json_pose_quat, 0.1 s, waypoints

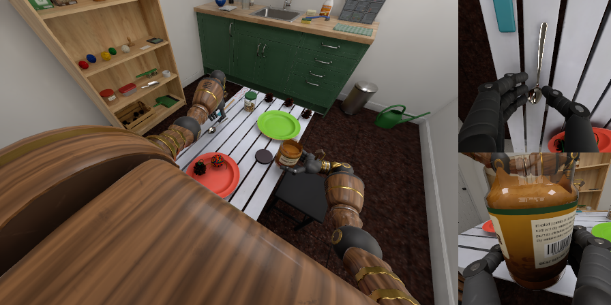R 585 49 88, -26 96 -7, 97 26 0, 83, tips 0 -50 145, 23 52 147, 0 51 147, -23 51 147. L 651 495 66, -9 4 -100, -4 -100 -4, 22, tips 0 21 145, 23 -20 146, 0 -19 147, -23 -19 146. Camera 112 42 673, 49 33 -80, 56 -83 0
{"right": {"position": [0.585, 0.049, 0.088], "rotation": [0.541, -0.445, -0.581, -0.414], "gripper": 0.083, "thumb": [0.000, -0.050, 0.145], "index": [0.023, 0.052, 0.147], "middle": [0.000, 0.051, 0.147], "ring": [-0.023, 0.051, 0.147]}, "left": {"position": [0.651, 0.495, 0.066], "rotation": [0.019, -0.999, 0.020, 0.044], "gripper": 0.022, "thumb": [0.000, 0.021, 0.145], "index": [0.023, -0.020, 0.146], "middle": [0.000, -0.019, 0.147], "ring": [-0.023, -0.019, 0.146]}}

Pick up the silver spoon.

{"right": {"position": [0.586, 0.049, 0.090], "rotation": [0.541, -0.446, -0.579, -0.416], "gripper": 0.068, "thumb": [0.000, -0.016, 0.140], "index": [0.023, 0.032, 0.146], "middle": [0.000, 0.032, 0.146], "ring": [-0.023, 0.032, 0.146]}, "left": {"position": [0.657, 0.484, 0.052], "rotation": [0.076, -0.996, 0.013, 0.042], "gripper": 0.013, "thumb": [0.000, 0.013, 0.143], "index": [0.023, -0.016, 0.146], "middle": [0.000, -0.014, 0.146], "ring": [-0.023, -0.015, 0.146]}}
